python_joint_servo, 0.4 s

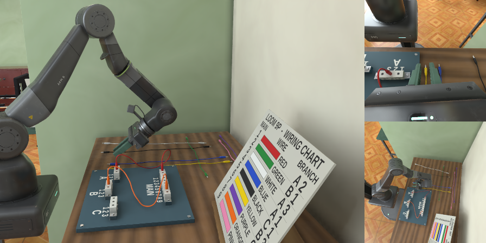R joints -23 49 85 22 93 10, 374 155 72, -77 7 -63, -1 99 13, 19. Torso joints 398. Base. Camera 428 -1018 479, 15 96 -25, 99 -16 -1
arm.servo_j([-0.397, 0.856, 1.482, 0.376, 1.620, 0.179])
arm.gripper.move(0.019)
torso.move(0.398)
base.move(0.000, 0.000, 0.000)

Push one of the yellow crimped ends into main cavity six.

arm.servo_j([-0.440, 0.953, 1.453, 0.362, 1.643, 0.291])
